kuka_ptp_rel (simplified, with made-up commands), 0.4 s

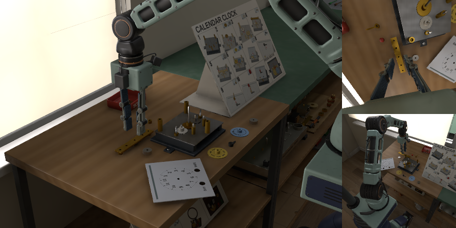R joints -25 41 -12 83 10 58 100, 577 162 61, 0 0 -100, -100 0 0, 34. Torso joints 276. Base. Camera -144 1004 671, 51 -72 -46, -82 -58 0

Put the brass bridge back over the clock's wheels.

PTP_REL {A1 0.06, A2 0.98, A3 0.14, A4 0.28, A5 0.22, A6 -1.24, A7 -0.12}
